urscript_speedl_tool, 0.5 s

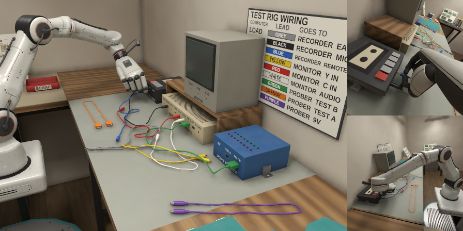R -149 484 1376, 27 95 15, 44 2 -90, 0, tips 24 54 155, 27 79 157, 9 65 88, -14 61 80, -31 60 72. Base. Camera 519, 0 40 92, 100 0 0

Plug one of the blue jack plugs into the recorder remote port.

speedl(in_tool([0.016, 0.000, 0.004, 0.00, 0.00, 0.00]), a=5)
rq_move(255)
set_thumb([0.002, 0.011, -0.007])
set_index([0.002, -0.009, -0.006])
set_middle([0.000, -0.002, 0.002])
set_ring([0.000, 0.000, 0.000])
set_little([0.000, 0.000, 0.000])
set_base([0.000, 0.000, 0.000])
